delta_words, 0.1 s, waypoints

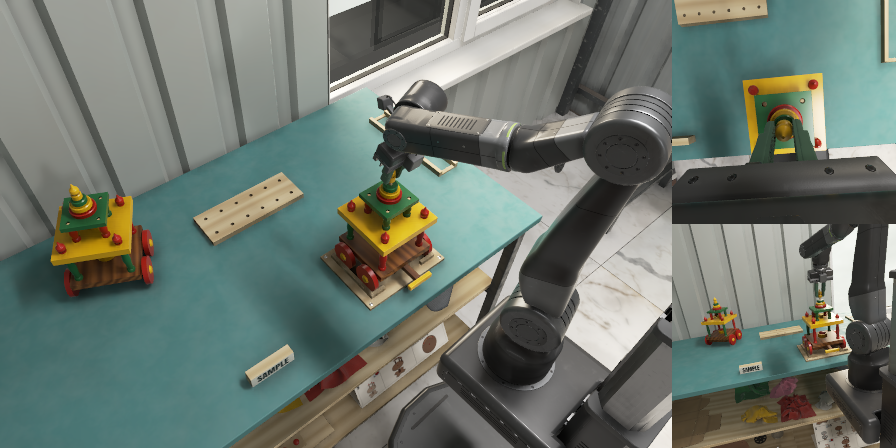R 120 827 851, -16 97 21, 79 0 61, 21. Base. Camera 1131, 0 76 65, 100 0 0

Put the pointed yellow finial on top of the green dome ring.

R down 6 tipaway 0 close 10 B500500500
